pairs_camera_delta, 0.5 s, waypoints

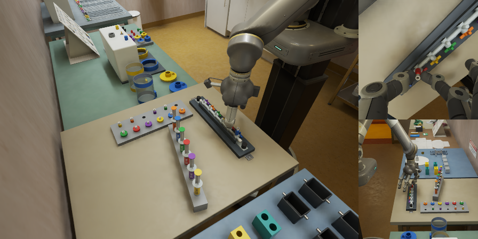R 182 0 727, 3 71 70, 35 -66 66, 8, tips 0 -17 176, 30 95 176, 0 14 178, -30 94 176. Base. Camera 599, -4 -71 -70

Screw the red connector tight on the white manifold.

position x=-1 y=-7 z=-6 rotation rx=-1.4 ry=-33.2 rz=-33.3 grip=+7 thumb thumb_x=+0 thumb_y=-3 thumb_z=+0 index index_x=+0 index_y=+2 index_z=-1 middle middle_x=+0 middle_y=+4 middle_z=+0 ring ring_x=+0 ring_y=+2 ring_z=-1 | base forward=+0 left=+0 turn_left=+0.0
